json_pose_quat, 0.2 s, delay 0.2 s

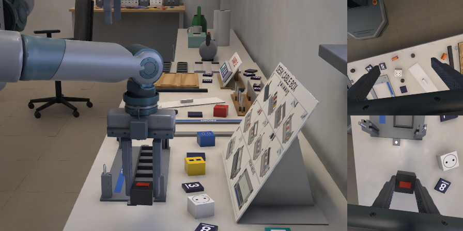R 630 -411 80, 0 1 -100, 100 3 0, 44. L 366 461 329, 0 0 -100, 0 100 0, 128. Base. Camera 819 -1407 533, -12 95 -28, 99 13 0
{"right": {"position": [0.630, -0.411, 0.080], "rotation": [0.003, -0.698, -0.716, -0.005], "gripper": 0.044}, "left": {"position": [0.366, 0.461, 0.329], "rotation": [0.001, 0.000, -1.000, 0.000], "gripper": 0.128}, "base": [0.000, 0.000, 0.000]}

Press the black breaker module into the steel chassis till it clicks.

{"right": {"position": [0.614, -0.297, 0.144], "rotation": [0.002, -0.690, -0.724, -0.003], "gripper": 0.034}, "left": {"position": [0.366, 0.462, 0.328]}}
